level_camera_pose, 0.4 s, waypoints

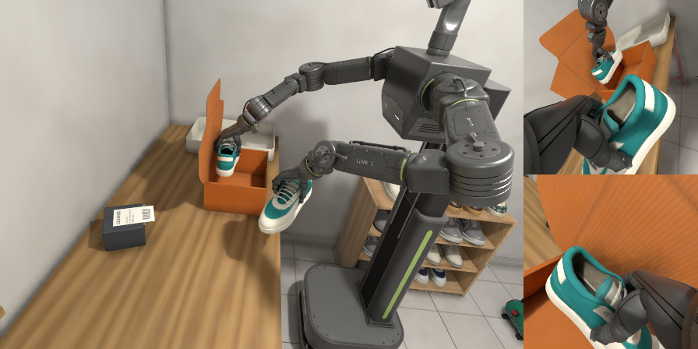R -65 531 997, 1 100 0, -100 1 1, 59, tips 13 4 104, 17 75 106, 3 77 105, -11 79 102, -24 78 91. L 139 495 715, 0 100 0, 77 0 -64, 57, tips 13 -2 105, 18 -71 105, 3 -73 105, -10 -74 102, -23 -68 92. Base. Camera 704, 6 52 85, 99 -11 0
R484633499501600500400501501059t500500500i500500500m500500500r500500500l500500500 L535624429500600500577500436057t500500500i500500500m500500500r500500500l500500500 B500500500

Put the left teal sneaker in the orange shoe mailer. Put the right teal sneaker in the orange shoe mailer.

R484656499500600501400500502044t499530496i501484499m501491499r500496500l500501500 L535624429500600500577500436043t500473497i500516498m500509499r500503500l501501500
